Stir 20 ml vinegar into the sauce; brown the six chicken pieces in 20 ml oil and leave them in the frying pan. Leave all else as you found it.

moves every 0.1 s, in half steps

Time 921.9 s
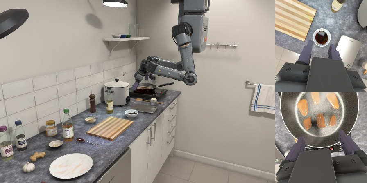C516 R533631825490599504542500591094e610584769 L497614667459591508520500598046e599584634

hold
hold
hold
hold
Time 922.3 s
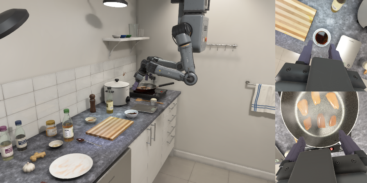C516 R533631825490599504542500591094e610584769 L497614667459591508520500598046e599584634

hold
hold
hold
hold
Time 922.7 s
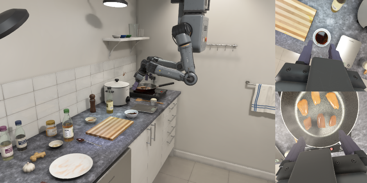C516 R533631825490599504542500591094e610584769 L497614667459591508520500598046e599584634

hold
hold
hold
hold
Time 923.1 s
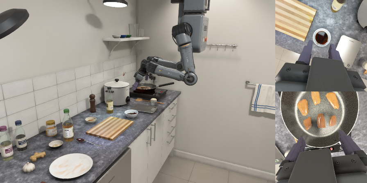C516 R533631825490599504542500591094e610584769 L497614667459591508520500598046e599584634

hold
hold
hold
hold
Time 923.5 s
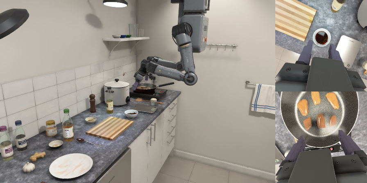C516 R533631825490599504542500591094e610584769 L497614667459591508520500598046e599584634

hold
hold
hold
hold
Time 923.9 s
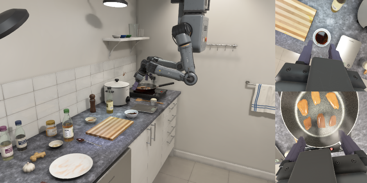C516 R533631825490599504542500591094e610584769 L497614667459591508520500598046e599584634

hold
hold
hold
hold
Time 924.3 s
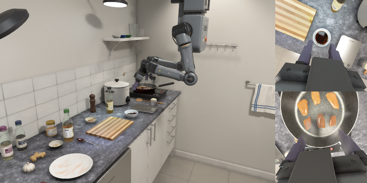C516 R533631825490599504542500591094e610584769 L497614667459591508520500598046e599584634

hold
hold
hold
hold
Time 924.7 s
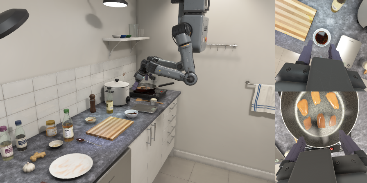C516 R533631825490599504542500591094e610584769 L497614667459591508520500598046e599584634

hold
hold
hold
hold
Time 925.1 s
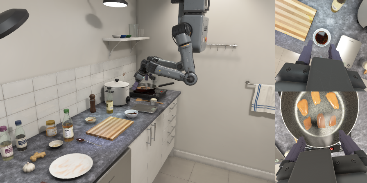C516 R533631825490599504542500591094e610584769 L497614667459591508520500598046e599584634

hold
hold
hold
hold
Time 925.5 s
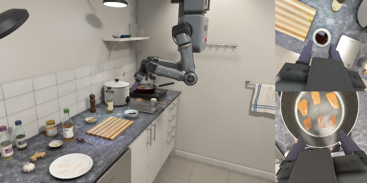C516 R533631825490599504542500591094e610584769 L497614667459591508520500598046e599584634

hold
hold
hold
hold
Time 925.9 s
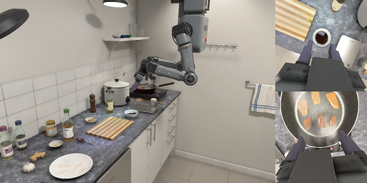C516 R533631825490599504542500591094e610584769 L497614667459591508520500598046e599584634

hold
hold
hold
hold
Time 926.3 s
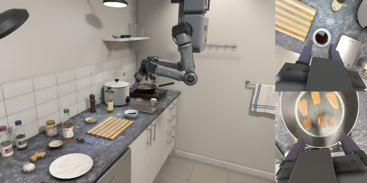C516 R533631825490599504542500591094e610584769 L497614667459591508520500598046e599584634

hold
hold
hold
hold
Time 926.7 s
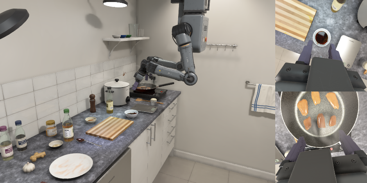C516 R533631825490599504542500591094e610584769 L497614667459591508520500598046e599584634

hold
hold
hold
hold
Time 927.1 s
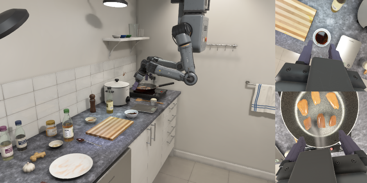C516 R533631825490599504542500591094e610584769 L497614667459591508520500598046e599584634

hold
hold
hold
hold
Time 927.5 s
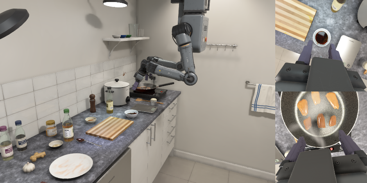C516 R533631825490599504542500591094e610584769 L497614667459591508520500598046e599584634

hold
hold
hold
hold
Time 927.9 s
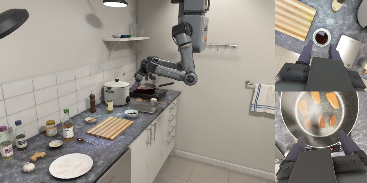C516 R533631825490599504542500591094e610584769 L497614667459591508520500598046e599584634

hold
hold
hold
hold
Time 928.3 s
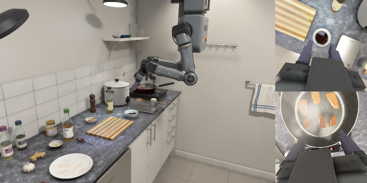C516 R533631825490599504542500591094e610584769 L497614667459591508520500598046e599584634

hold
hold
hold
hold
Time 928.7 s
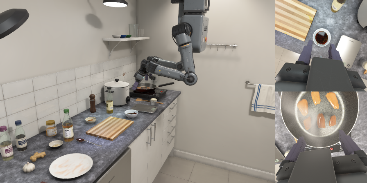C516 R533631825490599504542500591094e610584769 L497614667459591508520500598046e599584634

hold
hold
hold
hold
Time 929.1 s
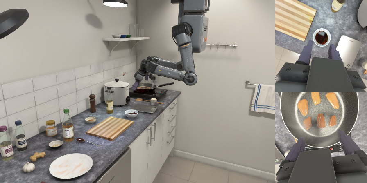C516 R533631825490599504542500591094e610584769 L497614667459591508520500598046e599584634

hold
hold
hold
hold
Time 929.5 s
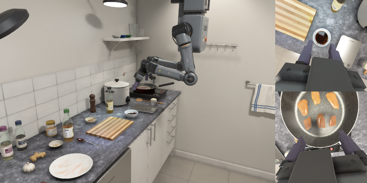C516 R533631825490599504542500591094e610584769 L497614667459591508520500598046e599584634

hold
hold
hold
hold
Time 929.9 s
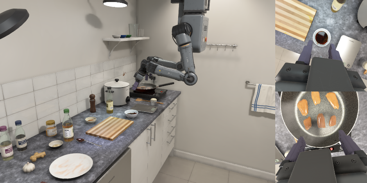C516 R533631825490599504542500591094e610584769 L497614667459591508520500598046e599584634

hold
hold
hold
hold
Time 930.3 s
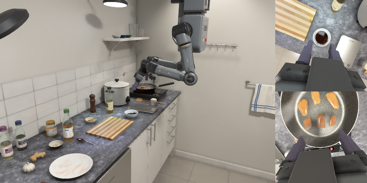C516 R533631825490599504542500591094e610584769 L497614667459591508520500598046e599584634

hold
hold
hold
hold
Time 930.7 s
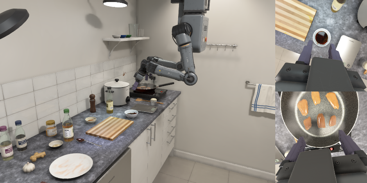C516 R533631825490599504542500591094e610584769 L497614667459591508520500598046e599584634

hold
hold
hold
hold
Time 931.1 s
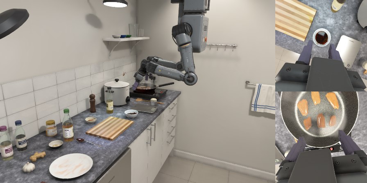C516 R533631825490599504542500591094e610584769 L497614667459591508520500598046e599584634

hold
hold
hold
hold
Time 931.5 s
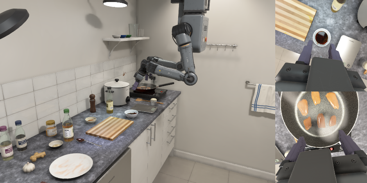C516 R533631825490599504542500591094e610584769 L497614667459591508520500598046e599584634

hold
hold
hold
hold
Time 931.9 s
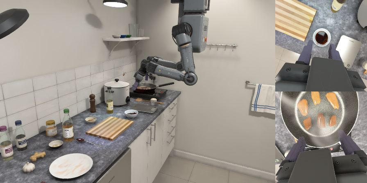C516 R533631825490599504542500591094e610584769 L497614667459591508520500598046e599584634

hold
hold
hold
hold
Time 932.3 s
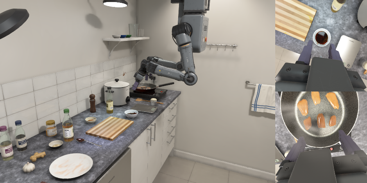C516 R533631825490599504542500591094e610584769 L497614667459591508520500598046e599584634

hold
hold
hold
hold
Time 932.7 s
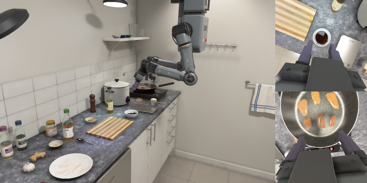C516 R533631825490599504542500591094e610584769 L497614667459591508520500598046e599584634

hold
hold
hold
hold
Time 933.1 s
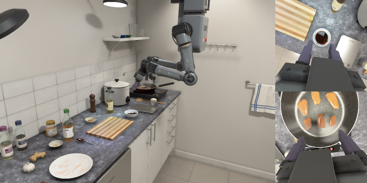C516 R533631825490599504542500591094e610584769 L497614667459591508520500598046e599584634

hold
hold
hold
hold
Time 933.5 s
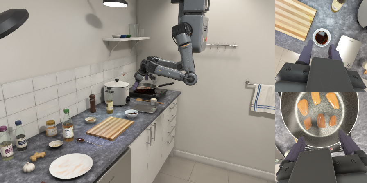C516 R533631825490599504542500591094e610584769 L497614667459591508520500598046e599584634

hold
hold
hold
hold
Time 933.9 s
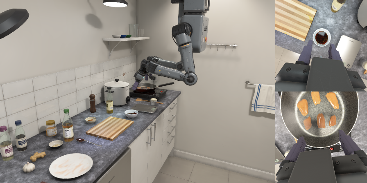C516 R533631825490599504542500591094e610584769 L497614667459591508520500598046e599584634

hold
hold
hold
hold
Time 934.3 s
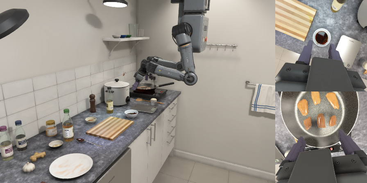C516 R533631825490599504542500591094e610584769 L497614667459591508520500598046e599584634

hold
hold
hold
hold
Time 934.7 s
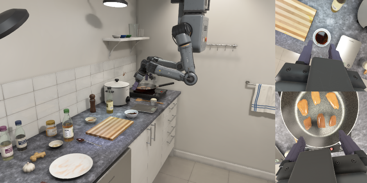C516 R533631825490599504542500591094e610584769 L497614667459591508520500598046e599584634

hold
hold
hold
hold
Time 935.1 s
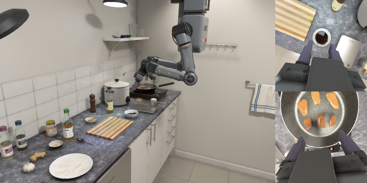C516 R533631825490599504542500591094e610584769 L497614667459591508520500598046e599584634

hold
hold
hold
hold
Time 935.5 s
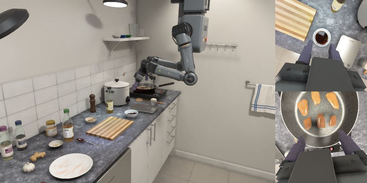C516 R533631825490599504542500591094e610584769 L497614667459591508520500598046e599584634

hold
hold
hold
hold
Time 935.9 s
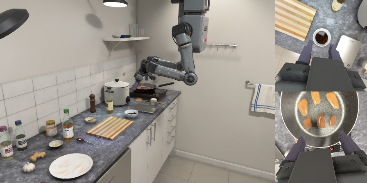C516 R533631825490599504542500591094e610584769 L497614667459591508520500598046e599584634

hold
hold
hold
hold
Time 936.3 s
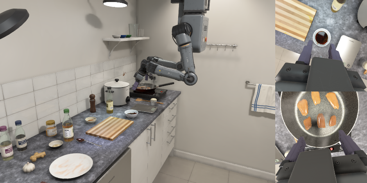C516 R533631825490599504542500591094e610584769 L497614667459591508520500598046e599584634

hold
hold
hold
hold
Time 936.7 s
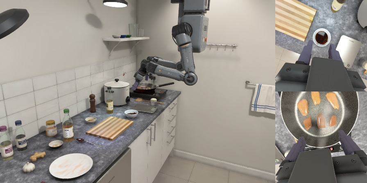C516 R533631825490599504542500591094e610584769 L497614667459591508520500598046e599584634

hold
hold
hold
hold
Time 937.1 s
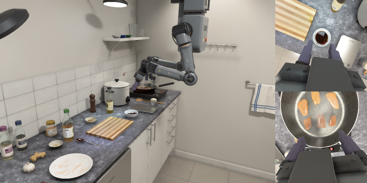C516 R533631825490599504542500591094e610584769 L497614667459591508520500598046e599584634

hold
hold
hold
hold
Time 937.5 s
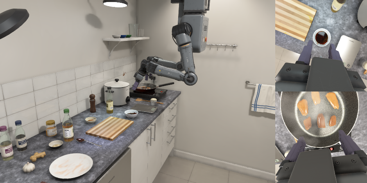C516 R533631825490599504542500591094e610584769 L497614667459591508520500598046e599584634

hold
hold
hold
hold
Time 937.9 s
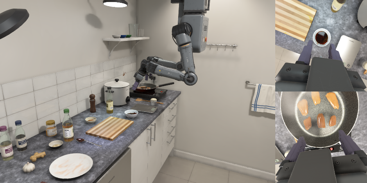C516 R533631825490599504542500591094e610584769 L497614667459591508520500598046e599584634

hold
hold
hold
hold
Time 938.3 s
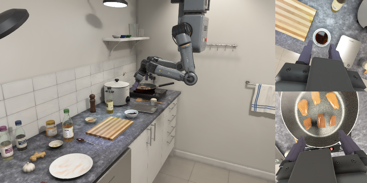C516 R533631825490599504542500591094e610584769 L497614667459591508520500598046e599584634

hold
hold
hold
hold
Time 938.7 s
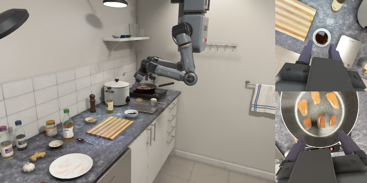C516 R533631825490599504542500591094e610584769 L497614667459591508520500598046e599584634

hold
hold
hold
hold
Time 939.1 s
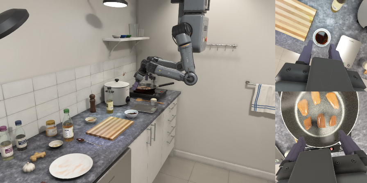C516 R533631825490599504542500591094e610584769 L497614667459591508520500598046e599584634

hold
hold
hold
hold
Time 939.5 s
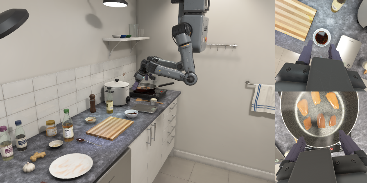C516 R533631825490599504542500591094e610584769 L497614667459591508520500598046e599584634

hold
hold
hold
hold
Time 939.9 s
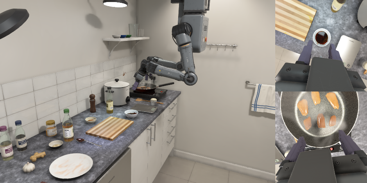C516 R533631825490599504542500591094e610584769 L497614667459591508520500598046e599584634

hold
hold
hold
hold
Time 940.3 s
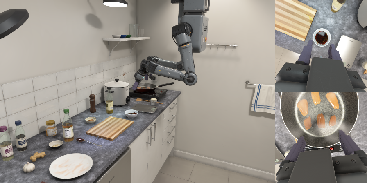C516 R533631825490599504542500591094e610584769 L497614667459591508520500598046e599584634

hold
hold
hold
hold
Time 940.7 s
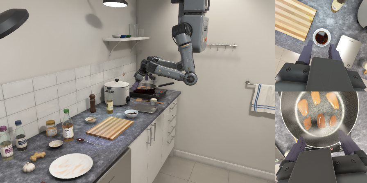C516 R533631825490599504542500591094e610584769 L497614667459591508520500598046e599584634

hold
hold
hold
hold
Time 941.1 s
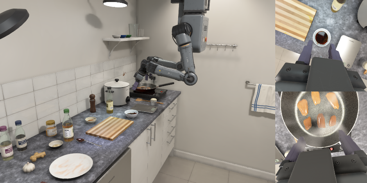C516 R533631825490599504542500591094e610584769 L497614667459591508520500598046e599584634

hold
hold
hold
hold
